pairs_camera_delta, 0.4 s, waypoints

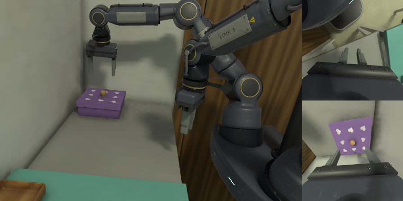R -200 -119 970, -8 84 53, -99 -11 4, 80. L 106 80 699, -10 93 37, -49 28 -83, 26. Base. Camera 445, 10 -92 -37

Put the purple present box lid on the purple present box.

done
